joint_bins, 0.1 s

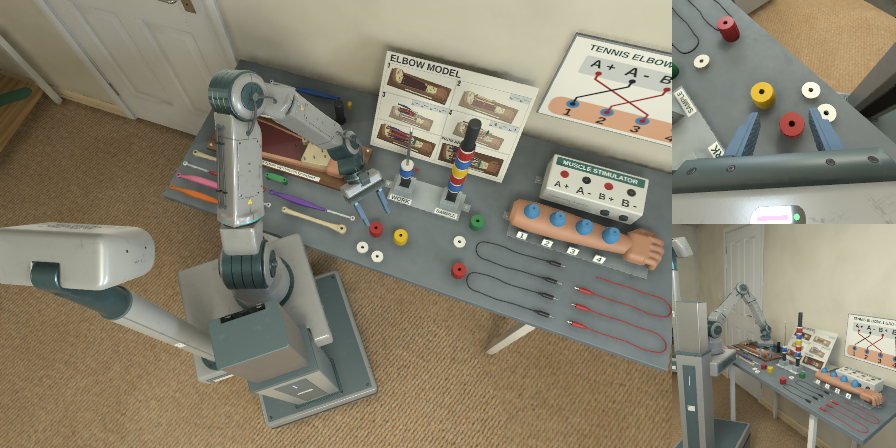R joints 17 43 -40 126 -23 40 -47, 155 -350 87, -69 -18 -71, -24 97 -1, 58. Torso joints 506. Base. Camera -359 -167 1324, 39 -5 -92, -30 -95 -8

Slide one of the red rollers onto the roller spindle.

128 129 128 129 128 126 129 134 128 128 128 128
